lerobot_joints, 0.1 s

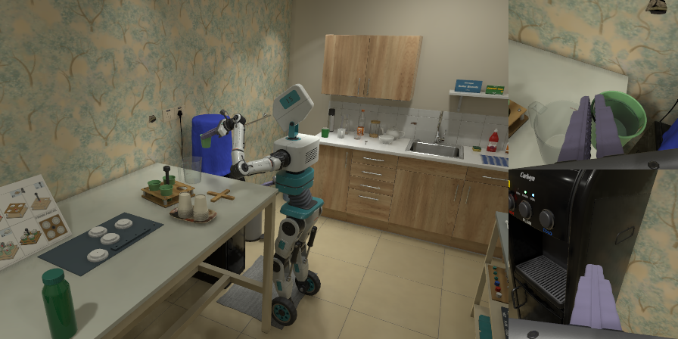R joints 56 60 -122 82 -113 -46 2, 488 -270 777, 72 63 -28, 66 -75 0, 0. L joints 102 83 -42 120 73 -98 -119, 439 451 1355, 86 22 -46, 39 -86 31, 7. Torso joints 395. Base. Camera -999 2051 1920, 52 -78 -34, -83 -56 2
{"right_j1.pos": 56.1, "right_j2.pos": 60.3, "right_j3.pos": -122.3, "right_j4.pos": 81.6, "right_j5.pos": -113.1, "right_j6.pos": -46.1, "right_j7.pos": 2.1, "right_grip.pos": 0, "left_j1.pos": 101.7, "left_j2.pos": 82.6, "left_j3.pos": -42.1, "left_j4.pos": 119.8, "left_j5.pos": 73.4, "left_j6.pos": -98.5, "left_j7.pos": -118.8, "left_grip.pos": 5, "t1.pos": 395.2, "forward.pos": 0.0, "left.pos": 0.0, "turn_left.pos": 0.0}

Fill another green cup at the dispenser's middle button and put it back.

{"right_j1.pos": 56.1, "right_j2.pos": 60.3, "right_j3.pos": -122.3, "right_j4.pos": 81.6, "right_j5.pos": -113.0, "right_j6.pos": -46.1, "right_j7.pos": 2.0, "right_grip.pos": 0, "left_j1.pos": 101.4, "left_j2.pos": 86.3, "left_j3.pos": -40.8, "left_j4.pos": 115.0, "left_j5.pos": 72.4, "left_j6.pos": -97.6, "left_j7.pos": -124.6, "left_grip.pos": 0, "t1.pos": 395.3, "forward.pos": 0.0, "left.pos": 0.0, "turn_left.pos": 0.0}
